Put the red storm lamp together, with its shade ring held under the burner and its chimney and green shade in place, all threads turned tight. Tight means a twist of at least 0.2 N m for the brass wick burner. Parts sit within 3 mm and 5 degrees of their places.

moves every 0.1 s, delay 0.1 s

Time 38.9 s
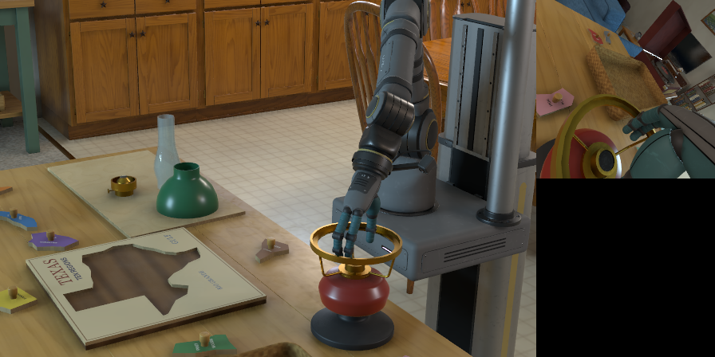C520 R536644565497600500444499417070t513498605i518581605m503581605e564570661

R463463534500515500500
R455476542500516499500
R452485546500516499500
R450494548500516500500
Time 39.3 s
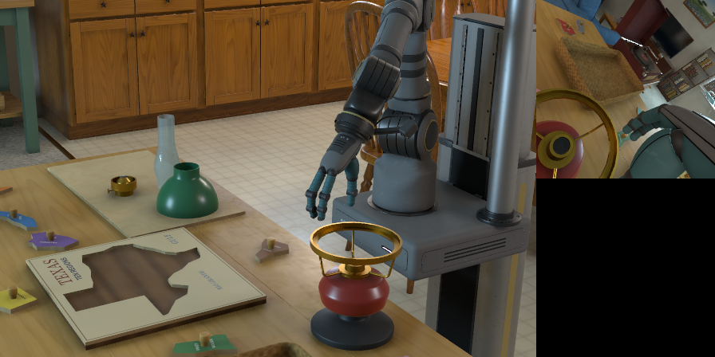C520 R526632575498600500432498427070t513498605i518581605m503581605e567568669

R450500550500516500500
R449505551500516500500
R448507554501517500500
R446510556501518500500
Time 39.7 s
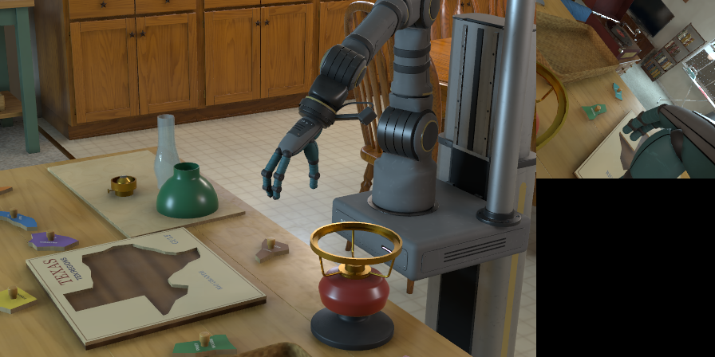C520 R509631591498600500419498441070t513498605i518581605m503581605e569567674

R445511558500518500500
R445513560500519500500
R445514562500519500500
R446514563500519500500
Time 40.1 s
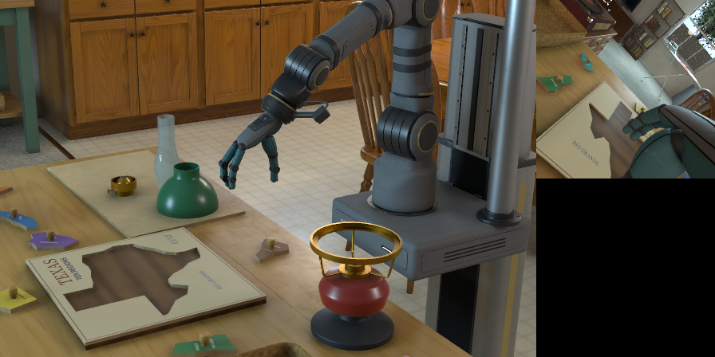C520 R492634610499600500409499458070t513498605i518581605m503581605e569567676

R446513563500519500500
R447513564500519500500
R448513564500519500500
R449513565501519500500
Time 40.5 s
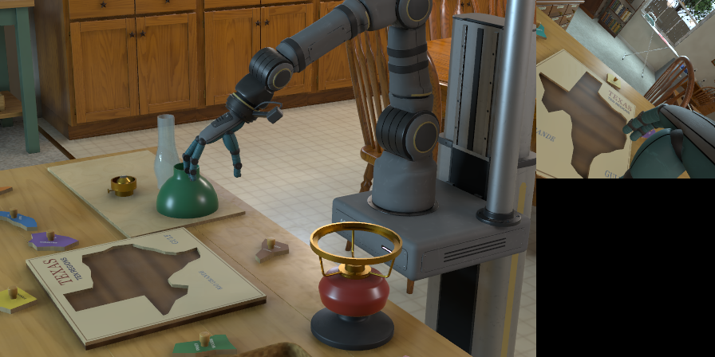C520 R474639630499600500402499479070t513498605i518581605m503581605e564567675

R450513566501519500500
R450513566500519500500
R451513566500519500500
R453513565500519501500
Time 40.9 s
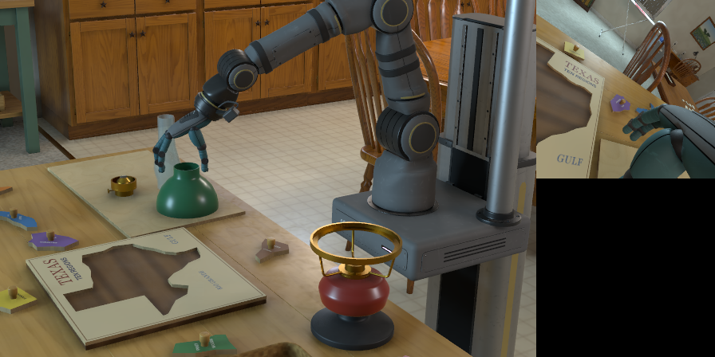C520 R457643652500600501400500501070t513498605i518581605m503581605e555569672

R455513564500518501500
R457512562500517501500
R459512560500517500500
R461511559500516500500
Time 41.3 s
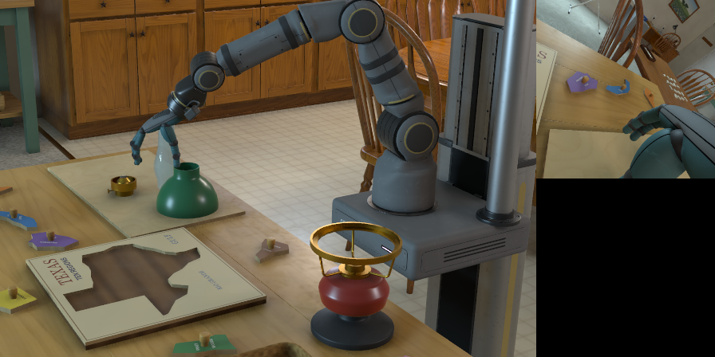C520 R442648673500600500402500522070t513498605i518581605m503581605e542574672

R462512558500516501500
R464513557500516501500
R465515556500516501500
R467521553500515501500
